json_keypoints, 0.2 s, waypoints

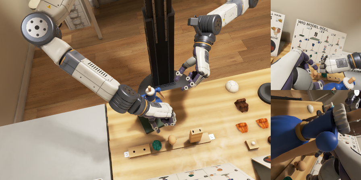R 546 -122 137, 42 11 -90, -23 97 2, 31, tips 15 15 124, 15 78 126, 7 44 74, -10 40 66, -21 39 60. L 450 -40 254, 19 -78 -59, -97 -25 2, 17, tips 15 -24 124, 15 -69 125, 6 -44 74, -10 -40 66, -21 -39 60. Base. Camera 854 -178 861, -57 -3 -82, 16 97 -15
{"right": {"points": [496.0, -136.2, 245.5, 551.9, -147.4, 136.8, 540.0, -97.3, 137.7], "thumb": [15.3, 14.7, 124.5], "index": [15.3, 78.3, 125.6], "middle": [6.5, 43.9, 74.0], "ring": [-9.7, 40.0, 66.1], "little": [-21.1, 39.4, 59.5]}, "left": {"points": [426.8, 54.4, 324.8, 432.2, -44.4, 254.4, 468.0, -35.1, 253.7], "thumb": [15.4, -24.4, 124.1], "index": [15.1, -69.3, 125.2], "middle": [6.2, -43.6, 73.9], "ring": [-9.6, -39.8, 65.9], "little": [-21.2, -39.4, 59.7]}, "base": [0.0, 0.0, 0.000]}

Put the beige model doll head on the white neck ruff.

{"right": {"points": [503.1, -132.0, 214.3, 563.6, -137.7, 107.6, 547.0, -88.9, 108.1], "thumb": [15.4, 14.4, 124.5], "index": [15.3, 78.5, 125.6], "middle": [6.5, 43.9, 74.1], "ring": [-9.8, 40.7, 65.3], "little": [-20.8, 39.5, 59.6]}, "left": {"points": [426.6, 54.1, 324.6, 432.0, -44.8, 254.2, 467.8, -35.4, 253.6], "thumb": [15.2, -24.5, 124.1], "index": [15.4, -69.7, 125.2], "middle": [6.1, -43.7, 74.0], "ring": [-9.7, -39.8, 65.8], "little": [-20.8, -39.4, 59.1]}}
